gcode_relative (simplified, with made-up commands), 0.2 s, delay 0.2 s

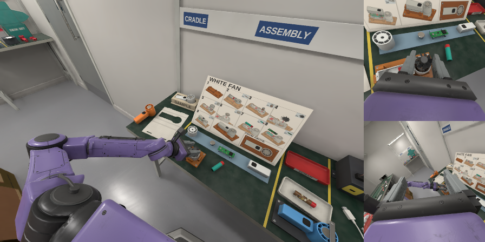R 291 -189 1429, 47 88 -7, 81 -47 -36, 94. L 473 138 986, 66 -51 -56, -61 -79 0, 43. Base. Camera 123 35 1544, 63 30 -72, 44 -90 0

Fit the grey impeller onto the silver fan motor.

T2 G91 G1 X0.1 Y0.0 Z-3.9 A0.0 B0.0 C0.0 S39.3
